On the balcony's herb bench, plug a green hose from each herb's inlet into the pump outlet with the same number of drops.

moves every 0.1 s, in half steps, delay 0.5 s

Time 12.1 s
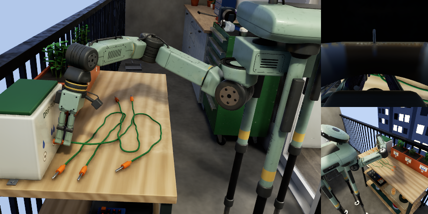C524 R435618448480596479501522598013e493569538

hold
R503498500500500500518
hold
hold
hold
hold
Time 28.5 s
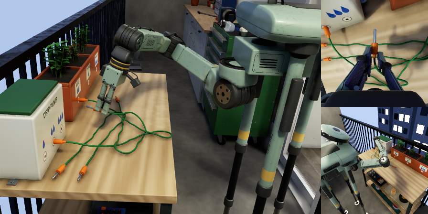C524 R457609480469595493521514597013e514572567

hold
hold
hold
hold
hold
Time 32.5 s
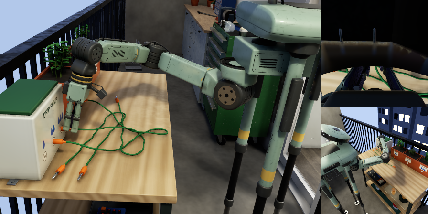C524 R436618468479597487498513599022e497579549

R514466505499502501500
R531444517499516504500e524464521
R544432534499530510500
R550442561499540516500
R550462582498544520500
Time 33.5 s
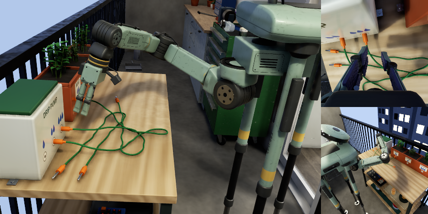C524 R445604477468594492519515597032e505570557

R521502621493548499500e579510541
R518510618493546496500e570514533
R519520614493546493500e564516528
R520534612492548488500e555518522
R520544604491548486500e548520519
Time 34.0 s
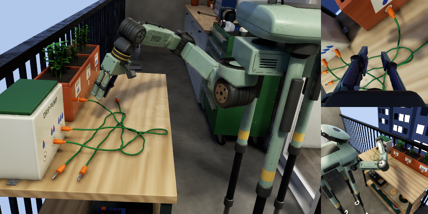C524 R454603505458591502555524580032e527571575

R521554591492544488500e540524515
R521554578495538490500e535526512
R516544557497526495500e527520508
R510530533499512499500
R505514515
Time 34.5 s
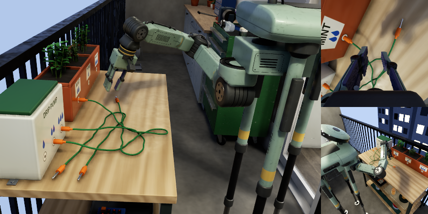C524 R460608535467594511584524549032e545575584

R502504504
hold
hold
hold
R500516497
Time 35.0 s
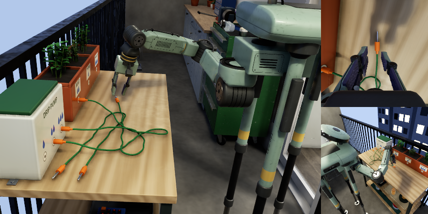C524 R463619550475596514594521526032e554581587

R500532497
R499540499500498500500
R499538499
R499530499
R500522500500500500468
R501512501e504502501
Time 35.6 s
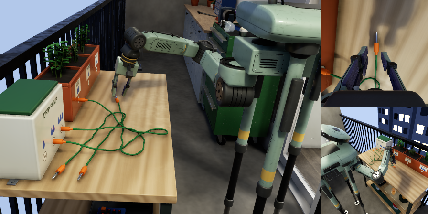C524 R464621550475596514594521527032e554582587

Re503494500
hold
hold
R499502499
hold
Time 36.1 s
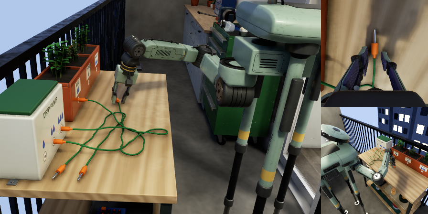C524 R464628550475596514594521527028e555587588

hold
hold
hold
R497484503500498500500
R496466513503494500500
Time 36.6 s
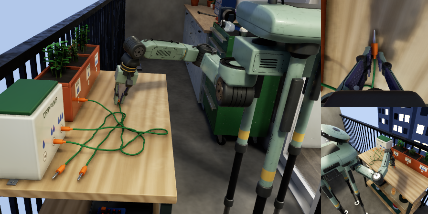C524 R464629550475596515594520527014e555586588

R495444536511478502500
R495436560521464503500
R493442583529454504500e543478503
R493460598530450503500e548486503
R492476608530450497500e541492502
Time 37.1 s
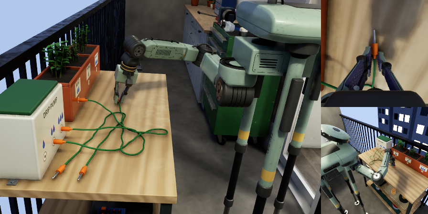C524 R463627551475596515594521528013e555586588

R491486612529452491500e531494501
R488492610528452487500e514492499
R485496613526452483500e508492500
R483500611526454480500e493494499
R482506613526454477500e483494498
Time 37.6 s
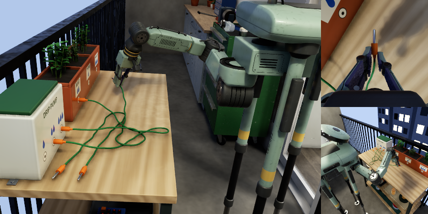C524 R462614570466591523577513563013e562580588

R475510609526454475500e469492496
R470514605525456472500e450488493
R460520593525460472500e434488489
R452522578521464473500e427492486
R456518552516476482500
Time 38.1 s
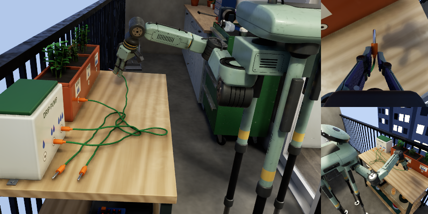C524 R458613599468590529544487589013e566579588

R466512532509488492500
R481506512504496498500
hold
hold
hold
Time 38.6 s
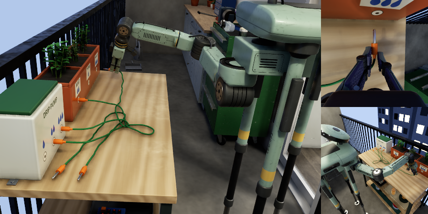C524 R449617623478590537505464593013e552577586

R489500501500498500500
R476500500501496499500
R470502500
R472502499
R474500499
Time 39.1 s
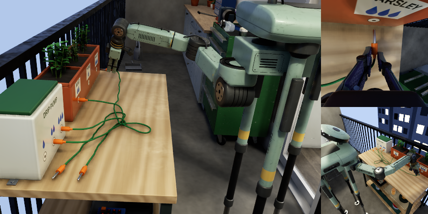C524 R445618625479590538502461592013e546577584

R473500497500498503500
R473500497
R470500495500496506500
R468502493
R470502492500496506500
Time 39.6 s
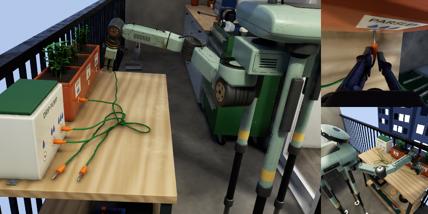C524 R440618625479590539500461592013e541577583

R464502492
R460502491500494508500
R454502491
R456502490
R463502491500494508500
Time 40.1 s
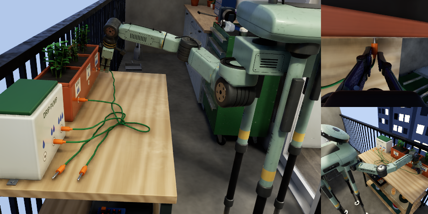C524 R436618625479590538500461592013e536578581

R467502489
Re497496497
hold
hold
R481502494500496506500
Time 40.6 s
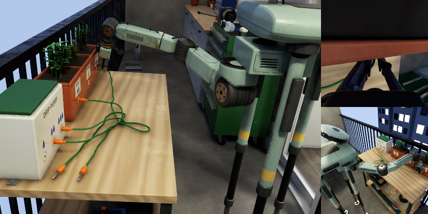C524 R433618625479590538500461592013e532579579

R491500498500498503500
R500500500501500501500
R503500500500500500500
R503500500
hold
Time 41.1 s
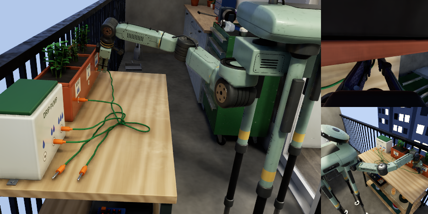C524 R433618625479590538500461592013e532577579

R503500500
hold
R504500501499500499519
R504500501
hold
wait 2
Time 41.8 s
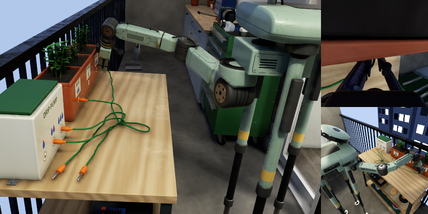C524 R433618625479590539500460592013e533577580

hold
R501496499
R507484498
R514466491
R525444469499492499500
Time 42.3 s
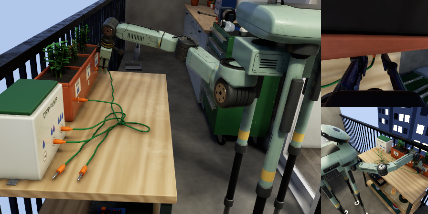C524 R434618626479590538500461592032e533577580

R535432440497484497500e544462510
R539438411496478499500e560466514
R538454389494476500500e560474514
R534476378494474500500e556488513
R527488374496474502500e544496510
R523498373496474502500e532498507
